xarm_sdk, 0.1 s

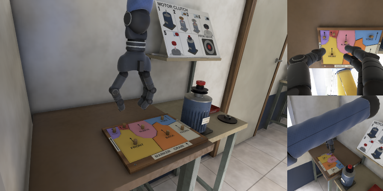R 720 -101 131, 1 0 -100, -39 -92 -1, 56, tips 0 -40 177, 15 38 178, -15 38 178. Camera 383 280 337, 57 -75 -32, -78 -62 6
arm.set_servo_cartesian([720.4, -100.8, 130.5, -179.6, -0.5, -23.1])
arm.set_gripper_position(312)
arm.move_thumb(0.0, -40.3, 176.5)
arm.move_index(15.2, 38.3, 177.9)
arm.move_middle(-15.2, 38.0, 177.9)

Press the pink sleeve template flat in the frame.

arm.set_servo_cartesian([698.7, -98.0, 163.3, -179.9, -0.2, -23.0])
arm.set_gripper_position(333)
arm.move_thumb(0.0, -42.2, 176.4)
arm.move_index(15.2, 40.3, 177.7)
arm.move_middle(-15.2, 40.2, 177.9)
